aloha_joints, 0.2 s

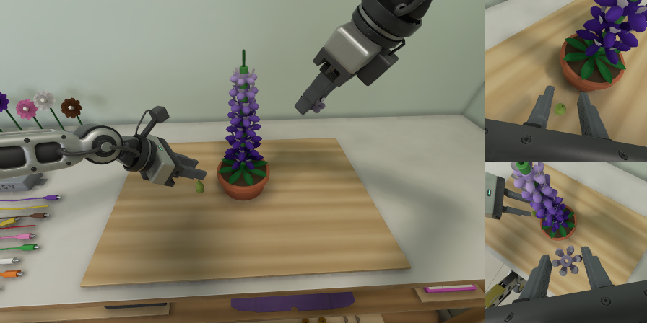R joints 115 62 -92 117 -80 77 21, 439 -193 283, 37 28 -89, 59 -80 0, 43. L joints 89 35 -109 92 -73 24 -24, 525 14 86, 28 -69 -67, -93 -37 0, 34. Torso joints 340. Base. Head -11 42. Camera 122 -16 460, 73 -14 -67, -19 -98 0
[1.547, 0.606, -1.894, 1.605, -1.273, 0.424, -0.422, 0.31, 2.002, 1.079, -1.597, 2.043, -1.395, 1.336, 0.365, 0.39, 0.340, 0.000, 0.000, 0.000, -0.195, 0.734]

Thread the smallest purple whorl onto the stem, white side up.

[1.524, 0.599, -1.901, 1.591, -1.285, 0.408, -0.431, 0.31, 2.040, 0.921, -1.553, 1.887, -1.346, 1.395, 0.371, 0.38, 0.340, 0.000, 0.000, 0.000, -0.194, 0.734]
